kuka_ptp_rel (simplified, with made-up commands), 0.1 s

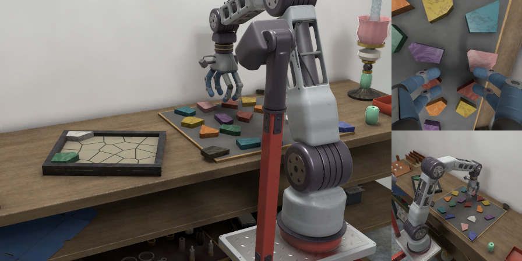R joints 3 20 96 0 67 -10, 845 -27 65, -4 1 -100, 99 12 -3, 58, tips 19 -37 137, 18 37 138, -18 38 138, -18 -38 137. Torso joints 176. Camera -587 785 620, 83 -41 -38, -44 -90 1

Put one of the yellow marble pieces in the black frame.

PTP_REL {A1 2.30, A2 1.16, A3 -1.62, A4 -0.21, A5 0.12, A6 -3.53}
GRIP(57.4)
